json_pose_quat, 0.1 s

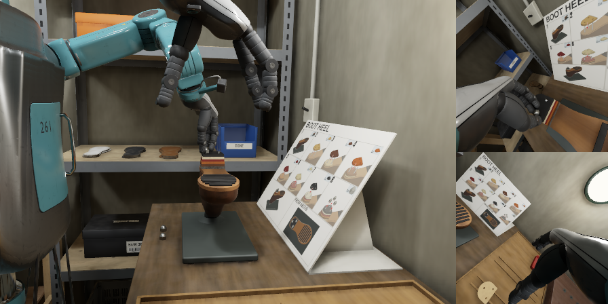R 387 -310 318, 0 0 -100, 100 0 0, 96, tips 15 -12 123, 21 106 124, 4 106 125. L 453 103 203, 1 0 -100, -49 -87 -1, 13, tips 11 -30 124, 24 -58 124, 6 -58 124. Base. Camera 308 -702 314, 24 96 -15, 97 -24 2
{"right": {"position": [0.387, -0.310, 0.318], "rotation": [0.000, -0.707, -0.707, 0.000], "gripper": 0.096, "thumb": [0.015, -0.012, 0.123], "index": [0.021, 0.106, 0.124], "middle": [0.004, 0.106, 0.125]}, "left": {"position": [0.453, 0.103, 0.203], "rotation": [0.003, -0.968, 0.252, -0.003], "gripper": 0.013, "thumb": [0.011, -0.030, 0.124], "index": [0.024, -0.058, 0.124], "middle": [0.006, -0.058, 0.124]}, "base": [0.000, 0.000, 0.000]}

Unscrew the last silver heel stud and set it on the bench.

{"right": {"position": [0.388, -0.310, 0.318]}, "left": {"position": [0.453, 0.104, 0.203], "rotation": [0.001, -0.885, 0.465, -0.001], "gripper": 0.017, "thumb": [0.013, -0.029, 0.124], "index": [0.024, -0.061, 0.124], "middle": [0.006, -0.060, 0.124]}}
